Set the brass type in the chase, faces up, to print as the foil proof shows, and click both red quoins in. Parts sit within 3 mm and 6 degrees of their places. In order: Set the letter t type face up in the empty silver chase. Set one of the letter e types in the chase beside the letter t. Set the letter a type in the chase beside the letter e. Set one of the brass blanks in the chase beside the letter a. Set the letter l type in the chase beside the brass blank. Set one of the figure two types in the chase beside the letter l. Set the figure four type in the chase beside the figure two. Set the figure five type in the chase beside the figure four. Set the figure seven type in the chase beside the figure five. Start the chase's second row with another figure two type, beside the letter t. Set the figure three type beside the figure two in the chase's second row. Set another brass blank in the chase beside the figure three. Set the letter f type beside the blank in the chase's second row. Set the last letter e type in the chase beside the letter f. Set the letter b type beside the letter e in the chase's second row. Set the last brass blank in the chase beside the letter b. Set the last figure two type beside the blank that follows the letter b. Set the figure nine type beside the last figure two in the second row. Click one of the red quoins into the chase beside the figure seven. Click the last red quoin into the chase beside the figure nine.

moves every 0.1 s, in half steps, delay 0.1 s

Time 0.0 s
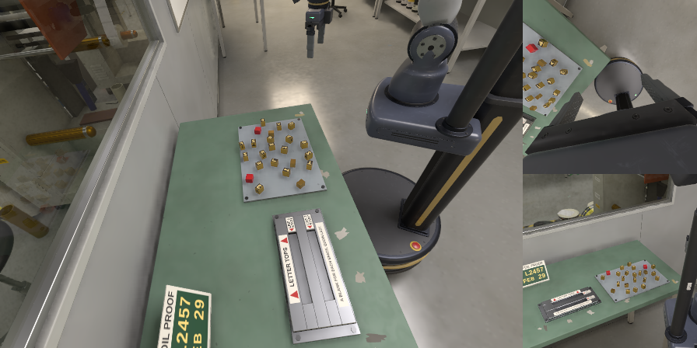C548 R541597478501600500543500590110e604491446

hold
B499505504
R502500501 B497518513
B495533524
B493545532
B492548535
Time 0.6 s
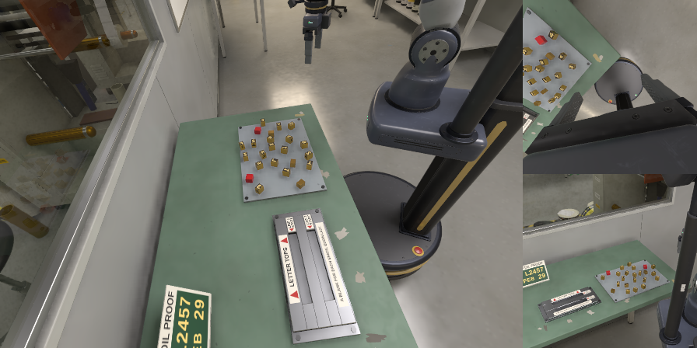C548 R536597464500600500538500592110e601491438

B492544532
B494532524
B497516513
hold
hold
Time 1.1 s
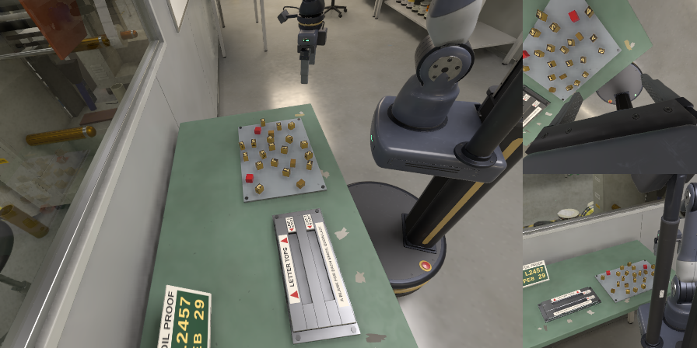C548 R529597438501600500530499595110e596491416

hold
hold
hold
hold
R502502496500500500460
R501508489500500500460
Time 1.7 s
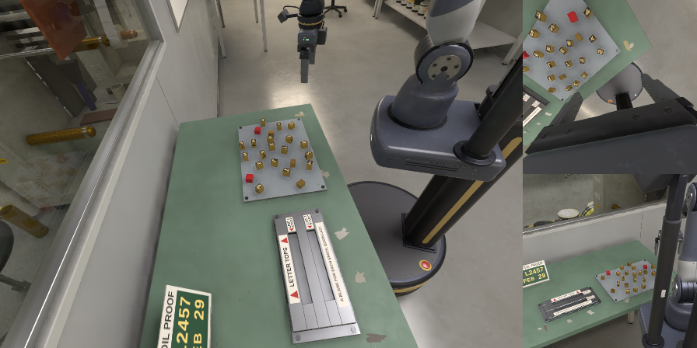C548 R529597439501600500530500595110e596491416

R499520473500500500460
R498534455500500500460
R499550434500500500460
R497562420500500500460
R497568411500500500460
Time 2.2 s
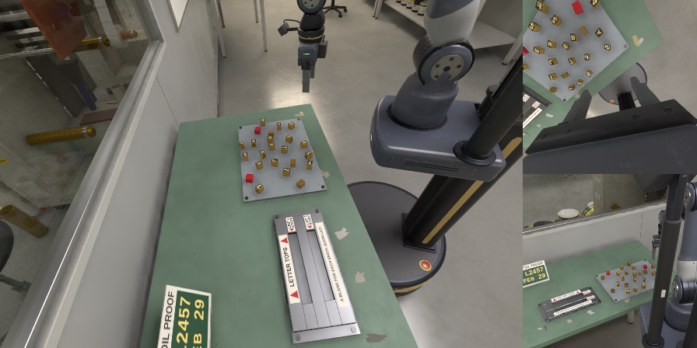C548 R529606426501600501530499595066e590492414

R499568411497502501468
R499568411
R498568409
R498568409
R498568413
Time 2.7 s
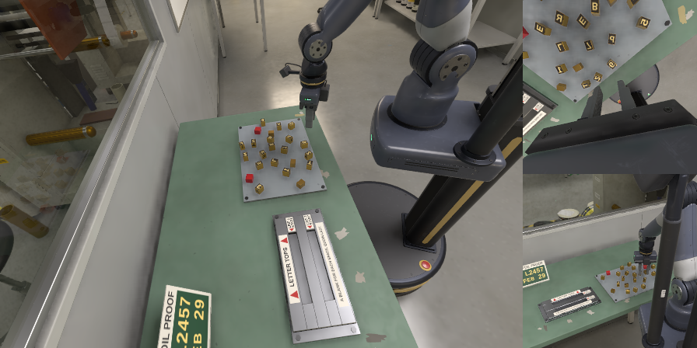C548 R528625402501600500531499595030e574497406

R497562428
R497552444
R498534466
R500520485
R502508496
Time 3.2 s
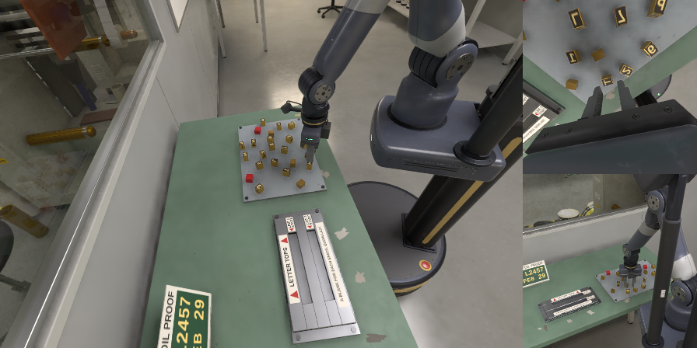C548 R528638387501600500531499595030e563503398

R500502500500500500500
hold
hold
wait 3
R503498503
hold
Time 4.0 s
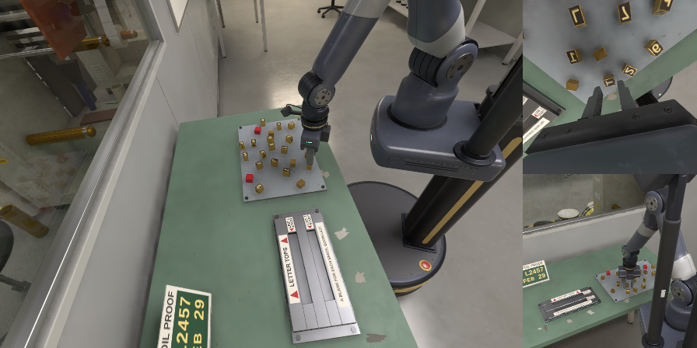C548 R527640386501600500531500595030e562504397

hold
hold
R501506503
R503512503
R504518502
R502522501
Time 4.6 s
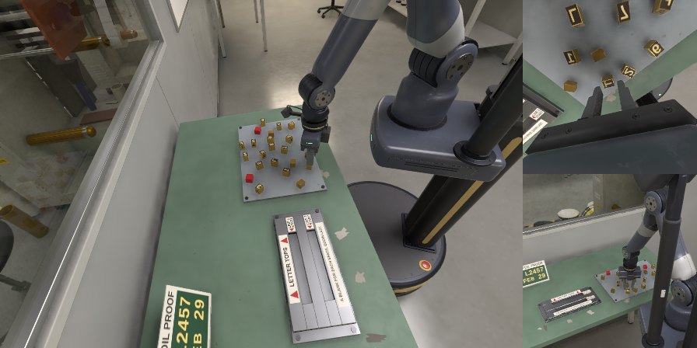C548 R528642387501600500531500595030e560505396

R502520501
R501516503
R501510503
R500506500
R502502501
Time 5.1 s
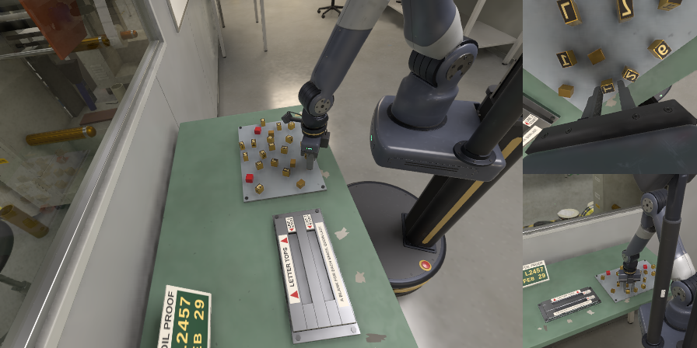C548 R528646387501600500531500595030e557508396

hold
R502498501500500500470
hold
hold
R501500503
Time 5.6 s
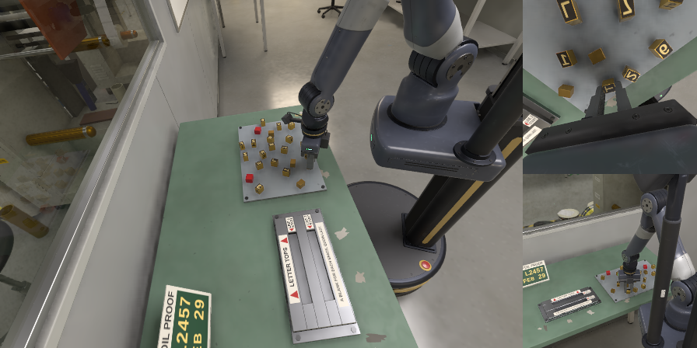C548 R528646386501600500531499595021e557508395

hold
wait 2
R502492501
R502482501
R502470501
R500462496500504500500
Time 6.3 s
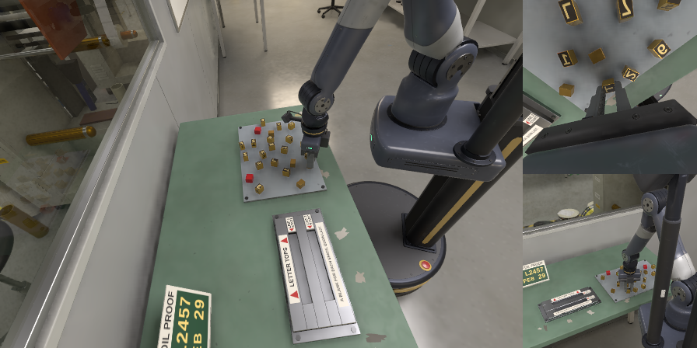C548 R528645387501600500531499595020e558507396

R495460482500512500500
R490464465500520500500
R481476436500534500500
R475490411500546500500
R469496394498556499500
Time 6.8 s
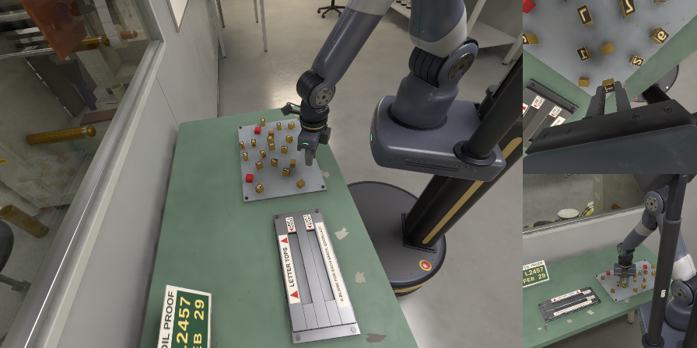C548 R525636376501600501550499587020e564504391

R467498388497562501500
R467498388499562502500
R466498386500562500500
R466500386498562499500
R468504393497560501500
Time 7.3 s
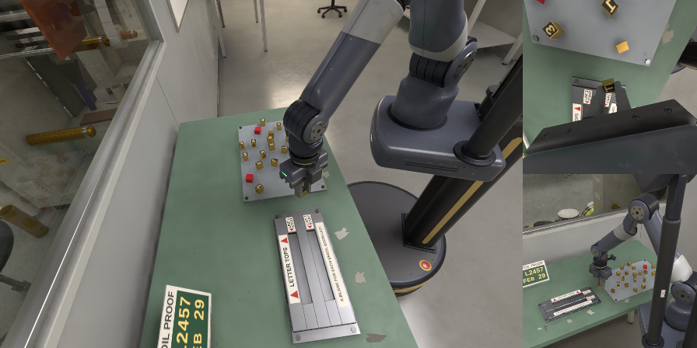C548 R516636348501600501586499552020e561511378

R475506411499550502500
R481508432500538500500
R488510459500522500500
R493510481497512501500
R498504495
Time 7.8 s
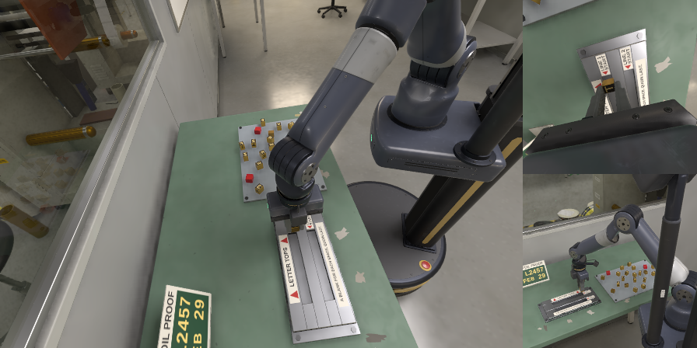C548 R510638326501600501599499513020e557521366

hold
R501500503
hold
hold
hold
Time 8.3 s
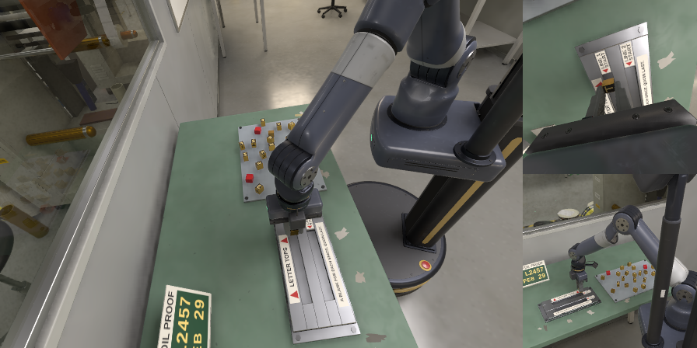C548 R509639325501600500599499511020e556522366

R500506500
R499512497
R500516500
R501516503
R501514503
R502512501
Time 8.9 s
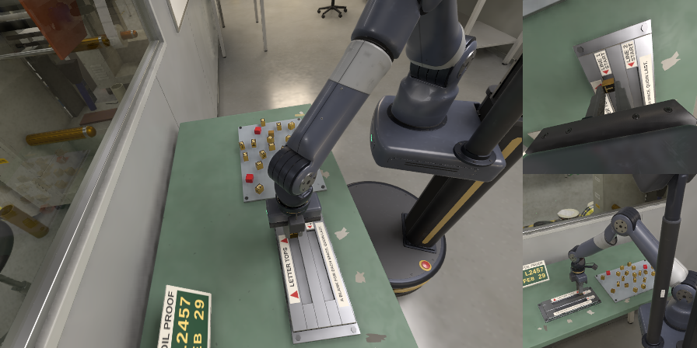C548 R509643325501600500599499511020e555525365

R501512503
R500510504
R499506506
R501504507
hold
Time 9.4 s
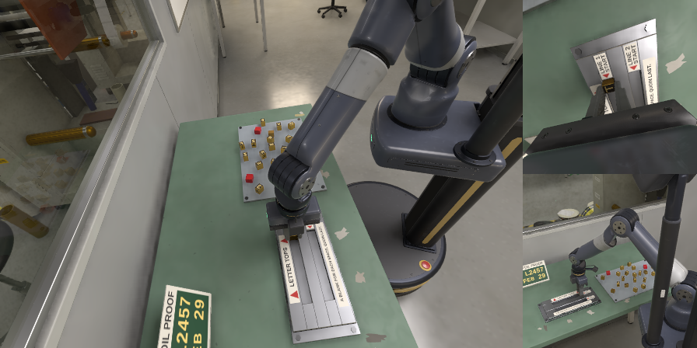C548 R509646326501600500599499511020e554526364

hold
hold
R501498503502500501510
R501498503502500501509
hold
hold
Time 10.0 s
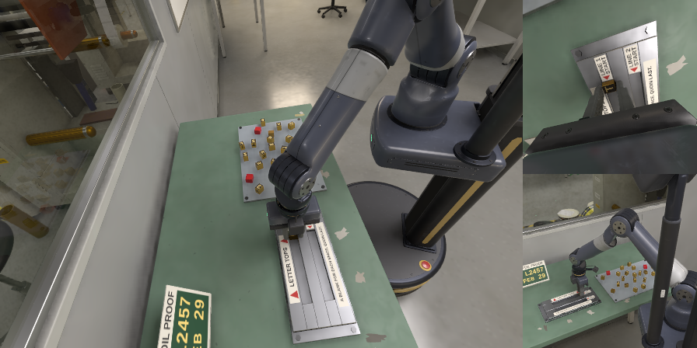C548 R509646326501600500599499511030e554526364

R502496501
R502490501
R502482501
R501474503
R498470514500498500500
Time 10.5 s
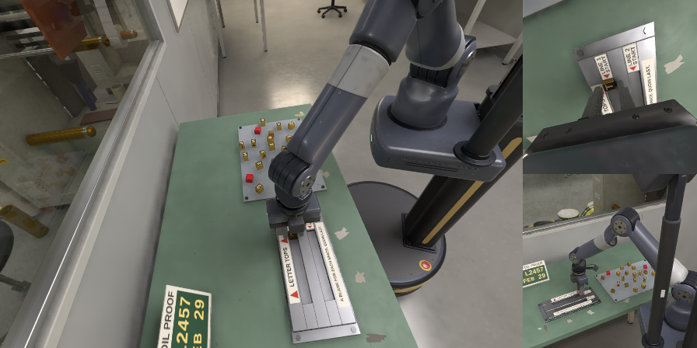C548 R509643326501600500599499511029e555524365

R492470532500496500500
R483478556498492499500
R473488584498488499500
R463494606500484500500
R459498618502484501500
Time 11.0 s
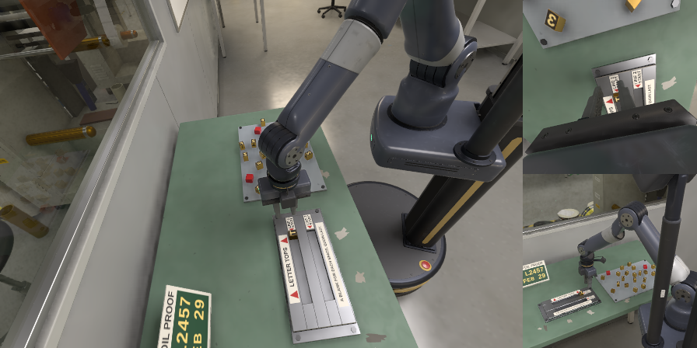C548 R504638341501600499598499518029e554520373

R459498624502482501500
R459498624500482500500
R460500622500482500500
R460502622500482500500
R464506607500484500500
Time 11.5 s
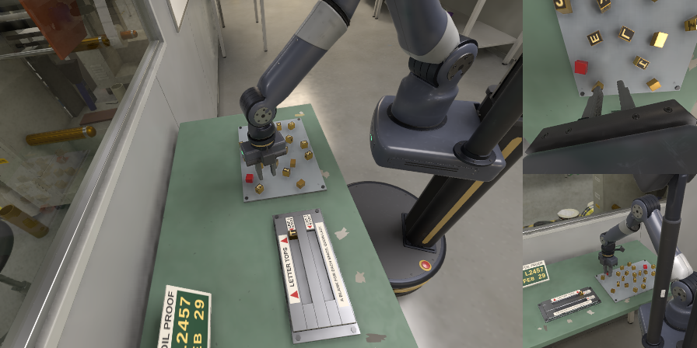C548 R491639377501600499593499536029e547517393

R471508588502488501500
R482508560502492501500
R490508535
R496506514
R500502504
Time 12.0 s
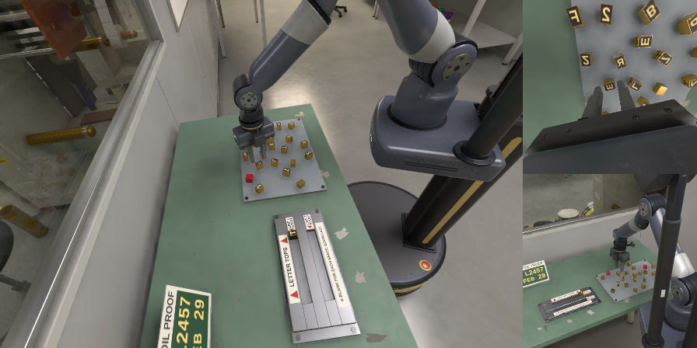C548 R486641391501600500591499542029e543520401

R502500501
hold
hold
R502498501500498500500
R502500501
R503508499500500500500
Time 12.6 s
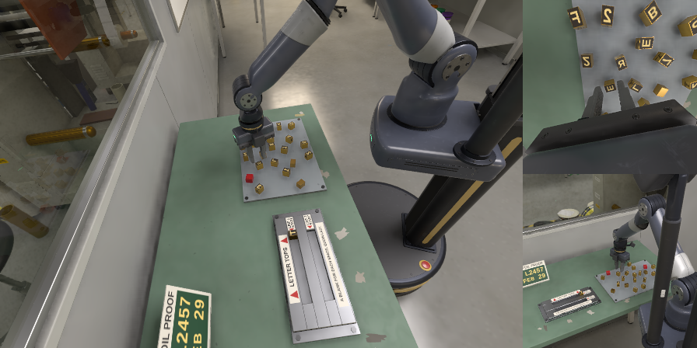C548 R486641391501600500590499543029e543520401

R503516499
R503520499
R502518501
R500512500
R502508501
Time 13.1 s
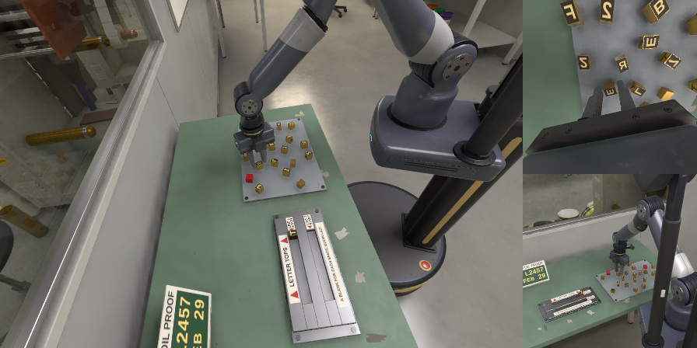C548 R486646391501600500591499542029e540523400

hold
hold
R501498503500500500471
hold
hold
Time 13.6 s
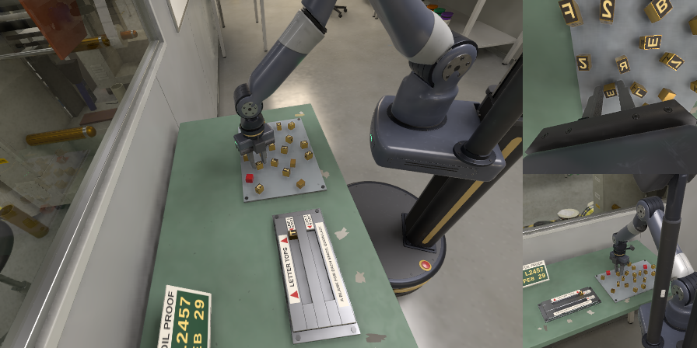C548 R486647391502600500591498542024e540523400

hold
hold
hold
R502490501
R502480501
R503468499
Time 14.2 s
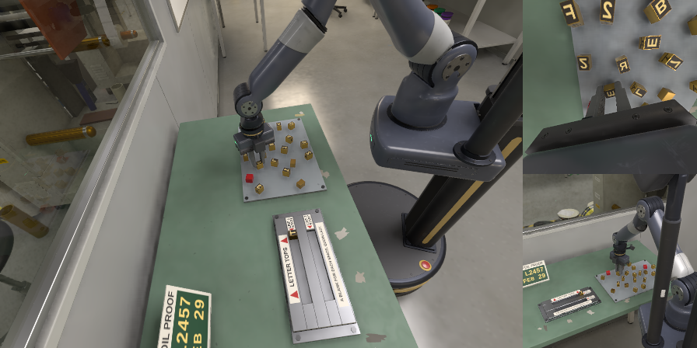C548 R486645391502600500591498542020e541522400

R503460497500496500500
R507458490500486500500
R510464478500472500500
R516476459499452502500
R522488446497436501500
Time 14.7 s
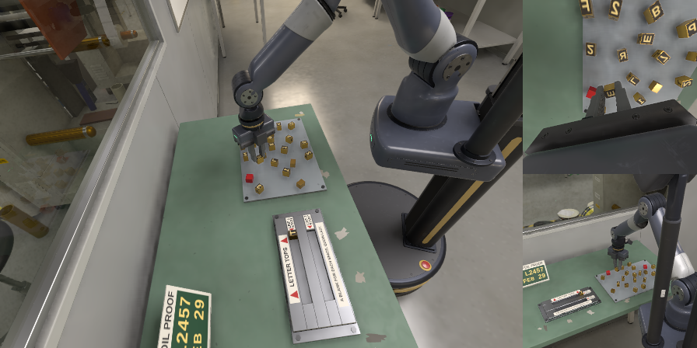C548 R488636386501600500579499561020e546517398

R525494436498426499500
R525498430500420500500
R526498428499418502500
R526498428497416501500
R525498430498416499500
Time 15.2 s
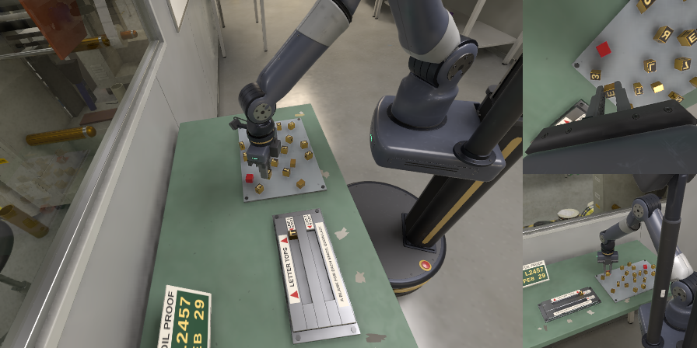C548 R494636368501600500524500597020e549516390

R525498430498416499500
R526498428499416502500
R526498428499416502500
R525498430498418499500
R525498430498416499500
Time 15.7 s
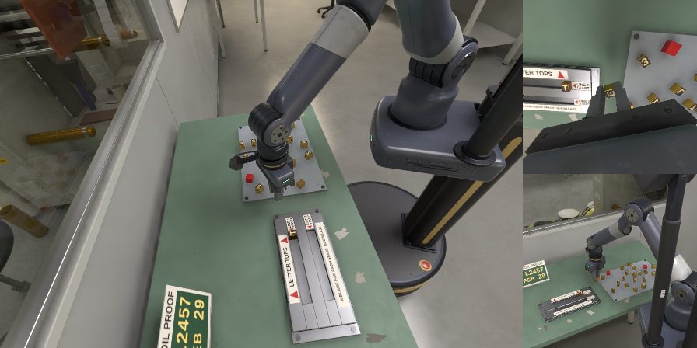C548 R501636347501600500441501581020e553517378

R525498430499416502500
R525498430499416502500
R525500430497418501500
R524504434497422501500
R520508446499434502500
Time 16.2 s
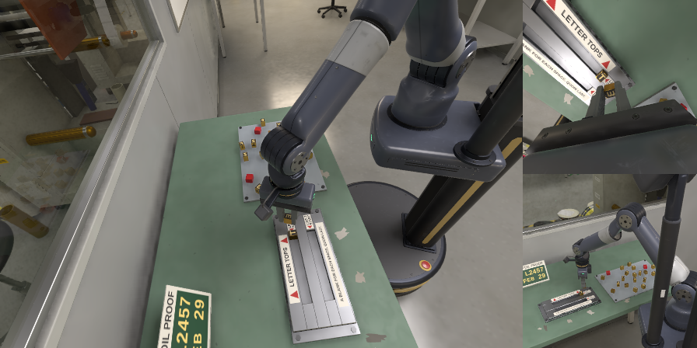C548 R507636329501600499403501523020e556520370

R517510457500448500500
R512508475500468500500
R505508489500486500500
hold
R500502500
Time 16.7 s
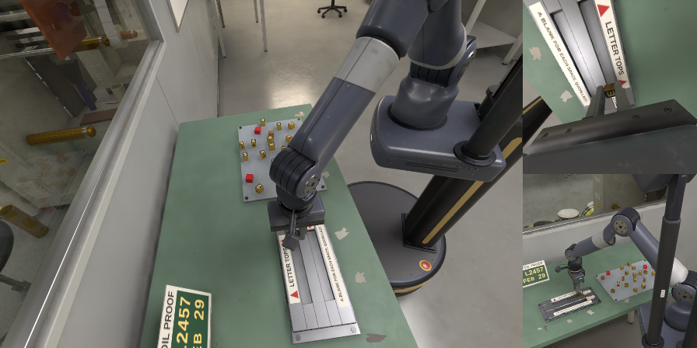C548 R510639321501600500401501489020e557524364

R501500503499500502500
hold
hold
hold
R500506500
R499514502
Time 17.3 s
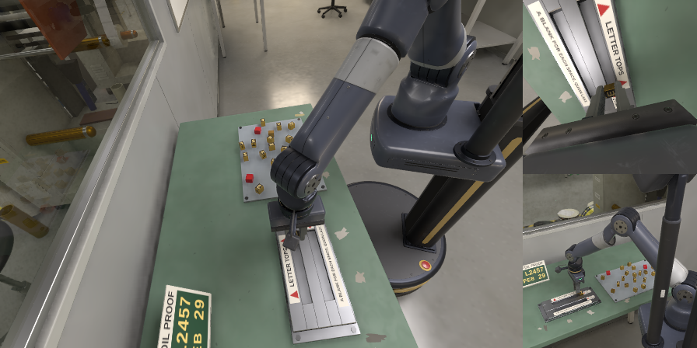C548 R509639321500600499401500489020e557523364

R501518503
R501518503
R501514503
R501512503
R501510503
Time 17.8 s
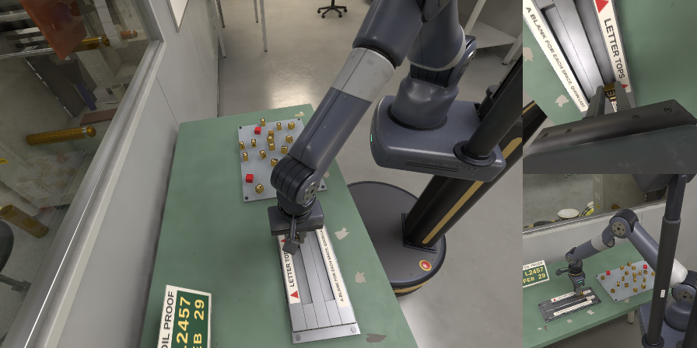C548 R509644321500600499401500489020e555526363

R500510504
R501508507
R501504507
hold
hold
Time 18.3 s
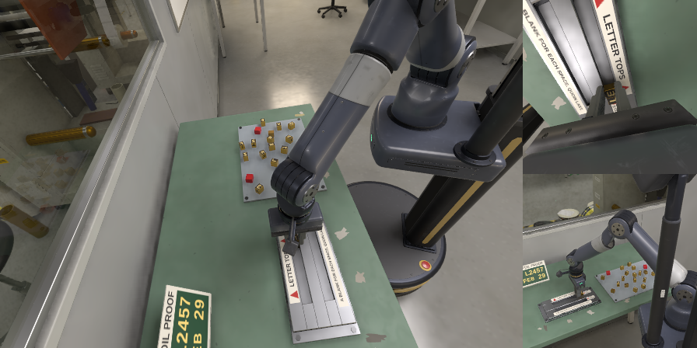C548 R509647322500600499401500489020e554527362

R501500503500500500510
R501498503500500500509
hold
hold
R502494501
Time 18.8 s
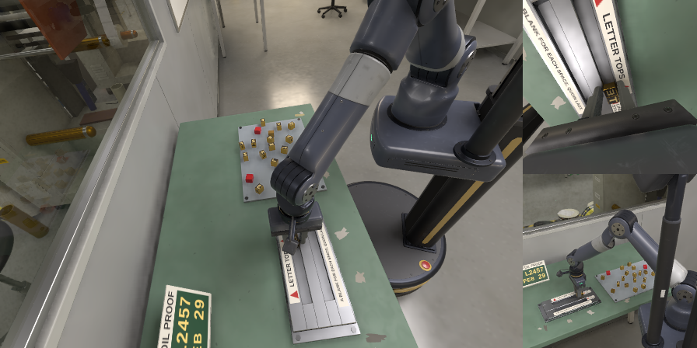C548 R509647322500600499401500489029e554527362

R502486501
R502476501
R501470507500502500500
R501470522500508500500
R501474542500516500500
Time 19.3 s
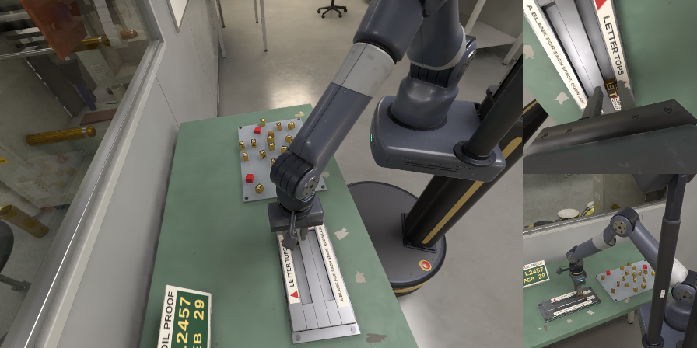C548 R509641323500600499400500490029e556525364

R499484570501526498500
R496492595501536498500
R498496611500542500500
R498498620502546501500
R497500622502546501500
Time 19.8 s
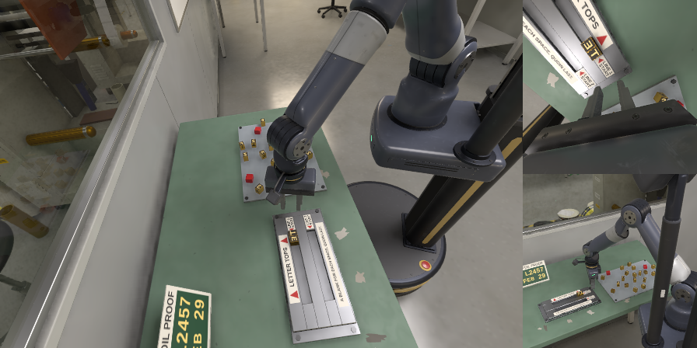C548 R509639346500600499402500521029e556517375

R498500620500546500500
R497498622500546500500
R497498622503546499500
R498500620503546499500
R498500620502546501500
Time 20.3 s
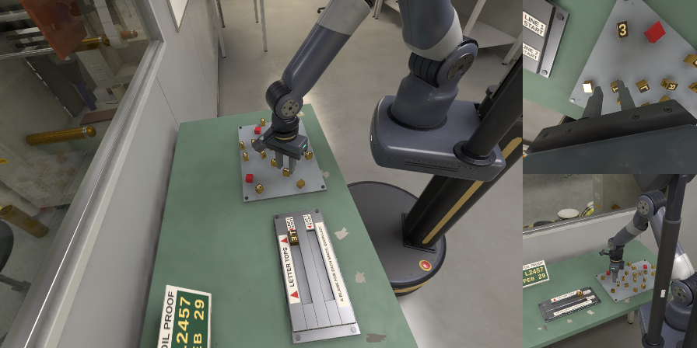C548 R507639382500600500423501564029e554510396

R498498624502546501500
R497498622502546501500
R497498622500546500500
R497500622500546500500
R497502622502546501500
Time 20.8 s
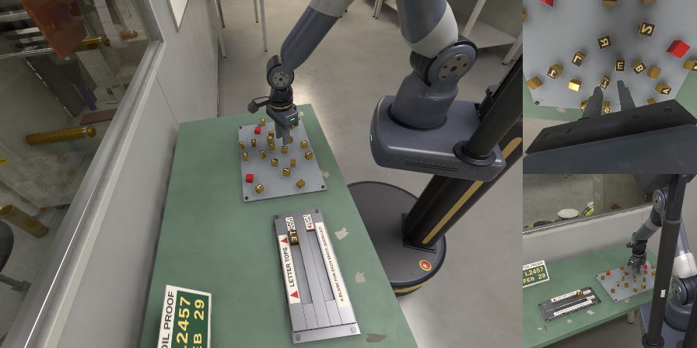C548 R507639412500600499454501589029e554509410

R497504613502542501500
R496506595502536501500
R498508572502528501500
R499508546502518501500
R499508522500508500500
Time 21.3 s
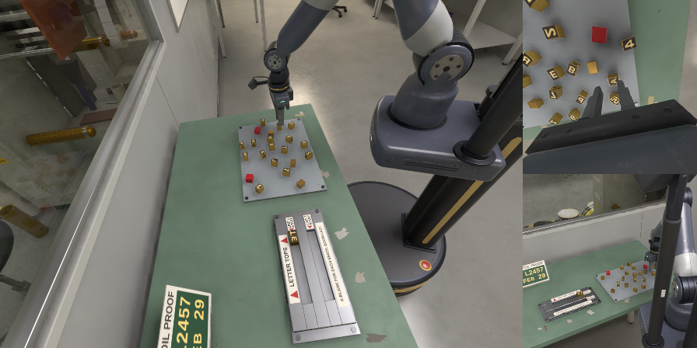C548 R506640437500600500487500599029e553511425

hold
R502502501
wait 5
R503500499
hold
hold
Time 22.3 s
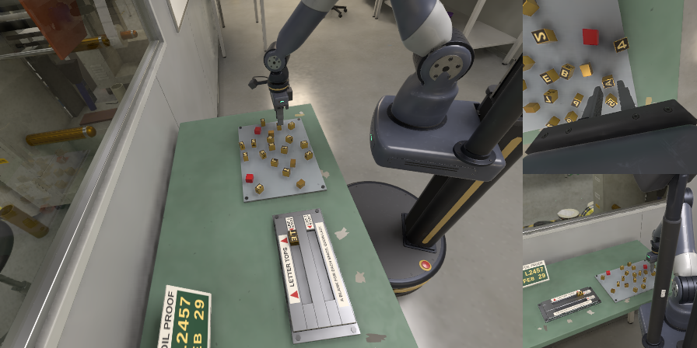C548 R506642439500600500488500599029e552512427

hold
R502506501
R501514498
R501518498
R502518501
R502512501
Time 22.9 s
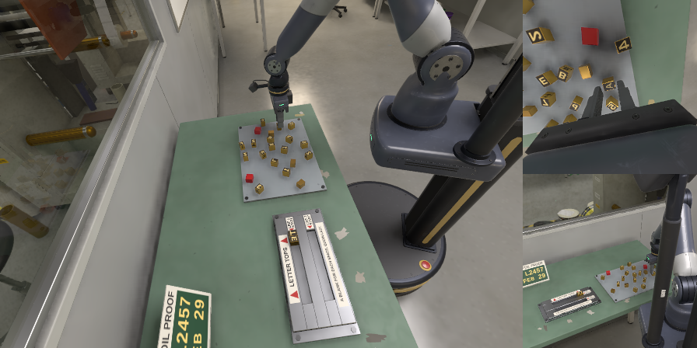C548 R506645438500600500488500599029e550513427

R502508501
hold
hold
R502498501500500500471
hold
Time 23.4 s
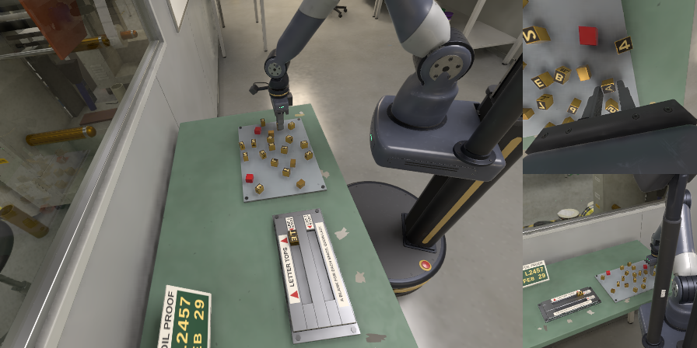C548 R506647438500600500488500599027e549515427

hold
hold
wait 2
R500490500
R500482500
R503470499
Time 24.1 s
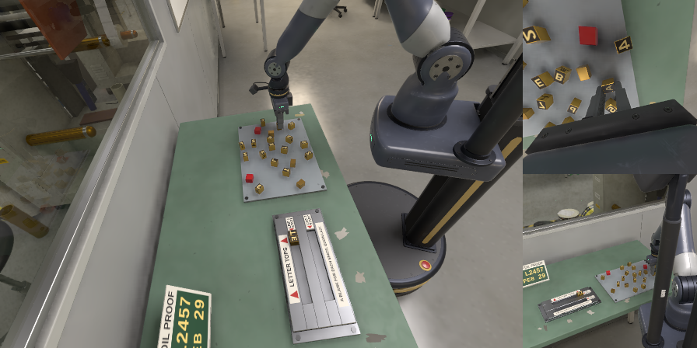C548 R506646438500600500488500599020e549514427

R502464495500502500500
R503460479500508500500
R504466458500516500500
R505478427500526500500
R505490403500536500500
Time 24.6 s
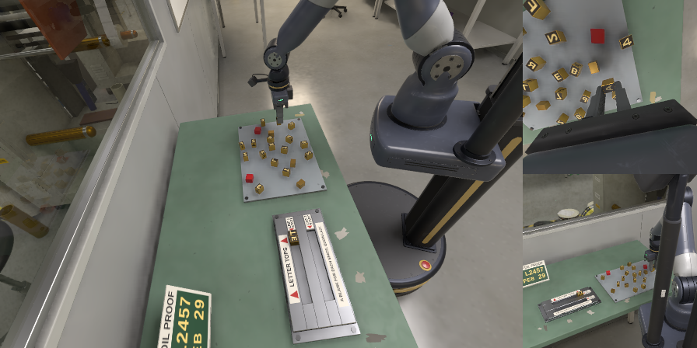C548 R506637434500600500495500600020e555509423

R506496386500542500500
R506498377498546499500
R505498375498548499500
R505498375498546499500
R506498375497546501500
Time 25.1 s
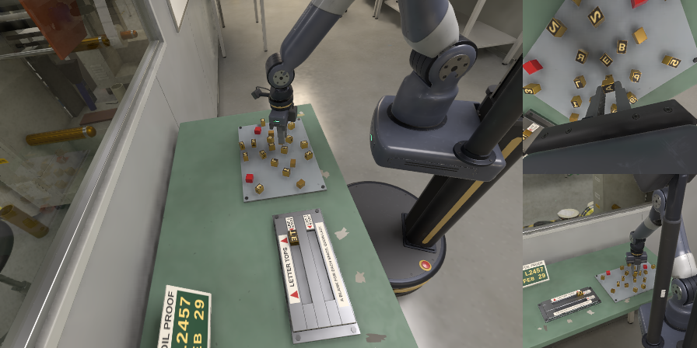C548 R507636403501600501534499594020e555508407

R506498375497548501500
R506498377498548499500
R505498375498548499500
R505498373498548499500
R505498375498546499500
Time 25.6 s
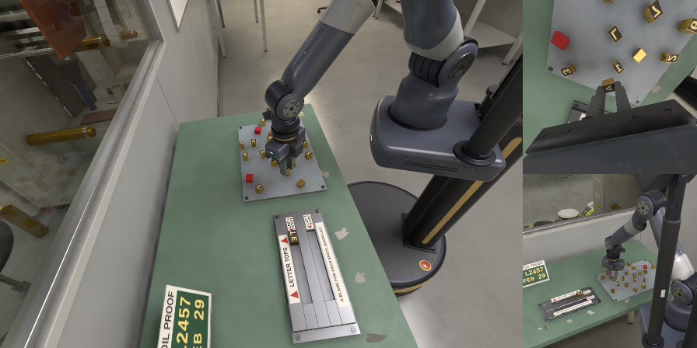C548 R508636369501600501571499571020e556510389

R506498375500546500500
R506500375500548500500
R505500379498546499500
R503502383498544499500
R504506401499538502500
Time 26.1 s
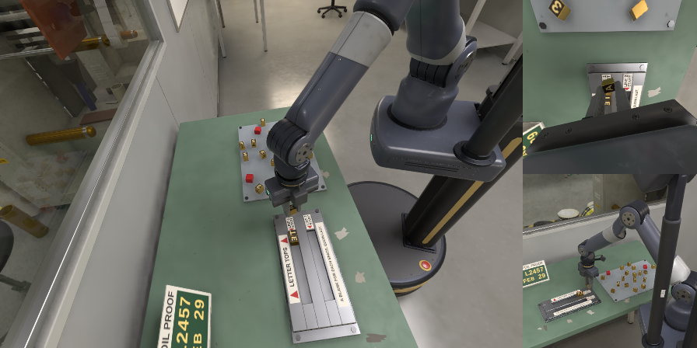C548 R509636334502600501594498534020e557518371

R505510427499530502500
R502510457498518499500
R500508480498508499500
R501506494
hold
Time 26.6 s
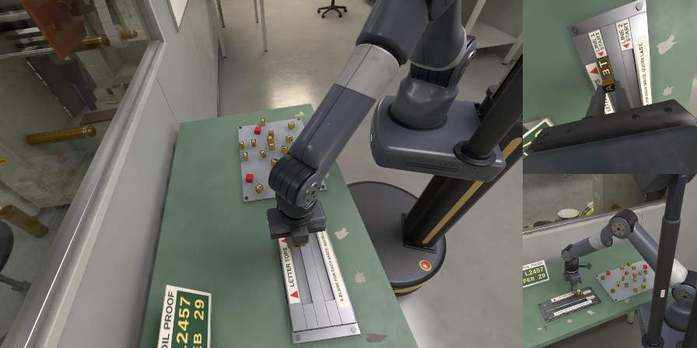C548 R510639317502600500599498511020e557526362

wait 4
R501498503
hold
R501498503
hold
hold
R501506503
R500514504
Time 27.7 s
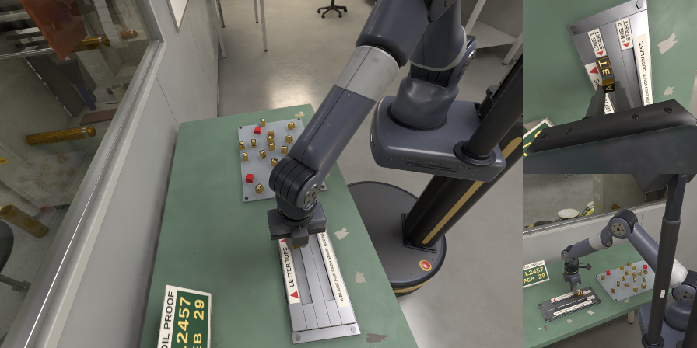C548 R510640317501600500599499511020e557526362

R500518504
R501516503
R501514503
R501512503
R501512503
